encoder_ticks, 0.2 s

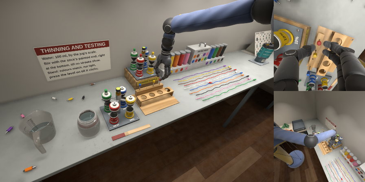R joints 103 63 -126 77 -67 10 -74, 757 -715 141, 1 -1 -100, -100 2 -1, 22, tips 0 -23 176, 15 22 178, -15 21 178. Torso joints 832. Base. Camera 280 45 695, 53 -57 -63, -69 -72 7
3216,2766,617,2925,1286,2161,1201,22,0,-23,176,15,22,178,-15,21,178,832,0,0,2048

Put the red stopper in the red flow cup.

3193,2760,619,2915,1306,2160,1196,22,0,-22,176,15,21,178,-15,22,178,832,0,0,2048
